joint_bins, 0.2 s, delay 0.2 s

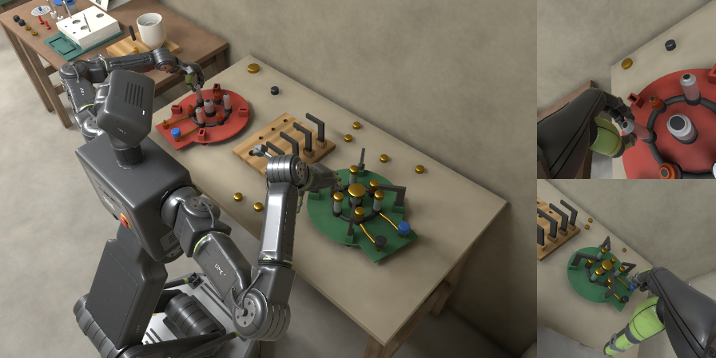R joints 62 108 -23 133 -76 82 -145, 297 -359 1154, 1 0 -100, 100 -1 1, 96, tips 15 -12 123, 21 106 124, 4 106 125, -13 107 122, -28 104 102. L joints 89 79 -96 99 63 -52 44, 513 449 940, 4 -1 -100, -97 -22 -3, 14, tips 14 -33 124, 24 -64 125, 5 -59 125, -10 -43 56, -22 -42 51. Torso joints 410. Base. Camera -256 -847 2082, 42 50 -76, 72 -69 -6

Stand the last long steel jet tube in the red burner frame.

128 128 128 128 128 128 128 255 128 128 128 128 128 128 128 128 128 128 128 128 128 128 128 126 128 127 127 126 130 129 1 128 128 128 128 128 128 128 128 128 128 128 128 128 128 128 128 128 128 128
